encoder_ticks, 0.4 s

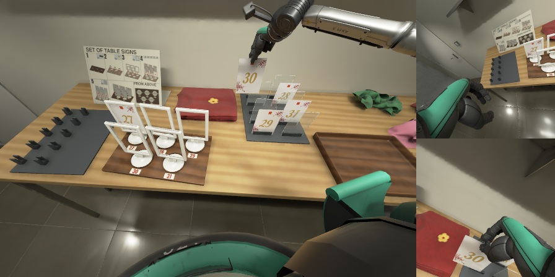R joints 110 66 -103 96 -120 58 -115, 608 -359 323, 25 7 -97, 90 -39 21, 0, tips 15 42 123, 24 50 125, 7 51 124, -10 42 56, -22 42 51. L joints 109 116 -57 123 98 -101 19, 243 472 452, -2 0 -100, -98 -21 2, 22, tips 15 -28 124, 24 -65 125, 6 -65 125, -10 -40 66, -21 -39 60. Torso joints 354. Base. Head -17 48. Camera 89 -23 558, 62 -19 -76, -29 -96 1
3296,2801,881,3135,682,2711,737,0,15,42,123,24,50,125,7,51,124,-10,42,56,-22,42,51,3290,3366,1397,3443,3168,902,2260,22,15,-28,124,24,-65,125,6,-65,125,-10,-40,66,-21,-39,60,354,0,0,2048,1857,2594

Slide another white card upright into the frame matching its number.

3314,2695,914,3221,647,2863,887,0,21,82,97,16,26,112,5,31,111,-11,42,56,-21,41,52,3290,3365,1398,3442,3168,902,2260,22,15,-28,124,24,-66,126,6,-65,125,-10,-41,65,-21,-39,60,354,0,0,2048,1858,2594
